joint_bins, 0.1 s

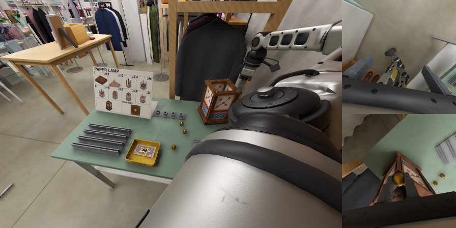R joints 56 121 -78 84 109 -75 136, 147 -675 254, 0 0 -100, -10 100 0, 24. L joints 110 105 -86 132 103 -111 81, 240 400 331, 0 0 -100, 79 -62 0, 110. Torso joints 458. Base. Head -50 45. Camera 92 -62 574, 46 -54 -71, -77 -64 0

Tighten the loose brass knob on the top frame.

124 128 129 128 131 130 164 88 128 128 128 128 128 128 128 255 128 128 128 128 128 128
